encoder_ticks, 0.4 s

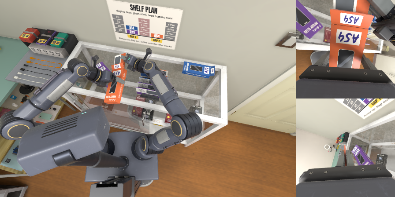R joints -4 3 15 101 46 27 -10, 511 -44 1340, 65 70 -29, 19 -52 -84, 5. L joints 10 7 53 91 -5 70 33, 368 -1 1296, 18 -51 -84, -19 -85 48, 93. Torso joints 571. Base. Camera -58 -175 1949, 45 -1 -90, -3 -100 -1
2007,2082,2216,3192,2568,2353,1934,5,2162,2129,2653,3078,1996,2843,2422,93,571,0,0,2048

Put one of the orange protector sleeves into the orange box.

2009,2043,2217,3242,2596,2355,1916,20,2160,2127,2651,3080,1991,2836,2434,84,571,0,0,2048
